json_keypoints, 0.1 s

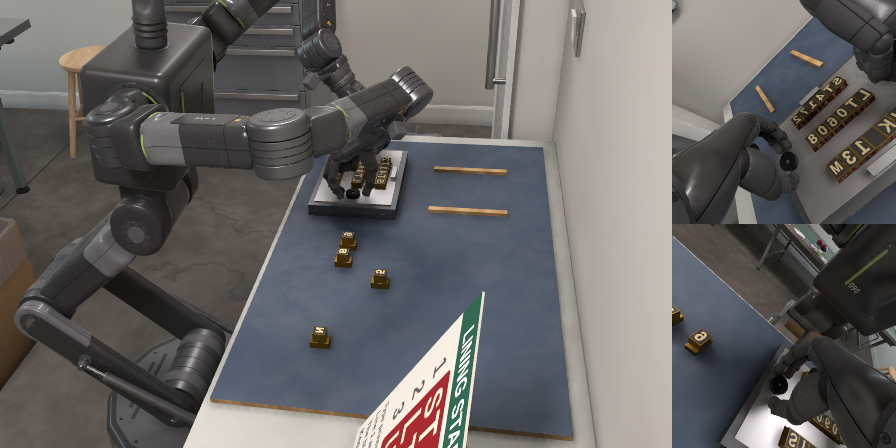R 427 -87 936, 0 1 -100, -100 -10 0, 33, tips 15 23 124, 24 71 126, 6 71 125, -10 40 66, -21 39 60. L 429 100 936, -1 -1 -100, -98 18 1, 33, tips 15 -23 124, 24 -71 125, 7 -71 126, -10 -40 66, -21 -39 60. Base. Camera 632 -1305 1670, -16 82 -55, 99 17 -5
{"right": {"points": [426.2, -87.9, 1055.5, 453.3, -84.7, 935.6, 400.1, -89.8, 935.4], "thumb": [15.3, 22.5, 124.4], "index": [24.0, 71.0, 125.6], "middle": [6.2, 70.9, 125.3], "ring": [-9.7, 40.1, 65.8], "little": [-21.0, 38.9, 59.7]}, "left": {"points": [429.9, 100.6, 1055.9, 402.8, 104.5, 936.1, 455.0, 95.0, 935.7], "thumb": [14.9, -23.0, 124.4], "index": [23.6, -70.6, 125.2], "middle": [6.8, -71.4, 125.8], "ring": [-9.8, -40.4, 65.9], "little": [-21.0, -38.8, 59.9]}, "base": [0.0, 0.0, 0.000]}

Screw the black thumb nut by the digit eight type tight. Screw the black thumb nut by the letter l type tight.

{"right": {"points": [426.0, -87.8, 1056.2, 446.0, -76.7, 936.3, 406.4, -98.5, 936.2], "thumb": [15.3, 27.0, 124.4], "index": [24.0, 65.5, 125.6], "middle": [6.2, 65.9, 125.3], "ring": [-9.8, 40.1, 65.7], "little": [-20.7, 38.8, 59.8]}, "left": {"points": [429.1, 99.1, 1056.4, 407.4, 93.6, 936.5, 450.4, 103.7, 936.3], "thumb": [14.9, -28.0, 124.4], "index": [23.6, -66.6, 125.2], "middle": [5.8, -65.4, 124.8], "ring": [-9.8, -40.5, 65.6], "little": [-21.2, -39.3, 59.6]}, "base": [0.1, 0.0, 0.000]}
